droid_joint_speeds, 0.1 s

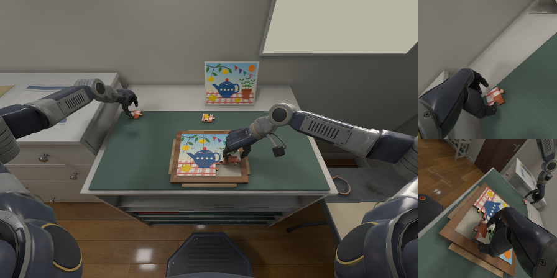R joints 49 78 -103 94 110 -54 -59, 426 -97 52, -1 2 -100, -4 100 3, 28, tips 15 17 124, 15 76 125, 7 43 68, -10 41 61, -22 40 55. L joints 44 85 -111 49 107 -33 -10, 682 357 48, 2 -1 -100, -99 16 -3, 32, tips 15 -14 125, 15 -79 125, 6 -43 74, -10 -40 66, -22 -39 59. Torso joints 613. Base. Head 0 54. Camera 108 1 605, 59 0 -81, 0 -100 0

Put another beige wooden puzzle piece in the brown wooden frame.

[0.00, 0.00, 0.00, 0.00, 0.00, 0.00, 0.00, 0.87, 0.000, 0.000, 0.000, 0.000, 0.000, 0.000, 0.000, 0.000, 0.000, 0.000, 0.000, 0.000, 0.000, 0.000, 0.000, 0.00, 0.00, 0.00, 0.00, 0.00, 0.00, 0.00, 0.67, 0.000, 0.000, 0.000, 0.000, 0.000, 0.000, 0.000, 0.000, 0.000, 0.000, 0.000, 0.000, 0.000, 0.000, 0.000, 0.000, 0.000, 0.000, 0.00, 0.00, 0.00]
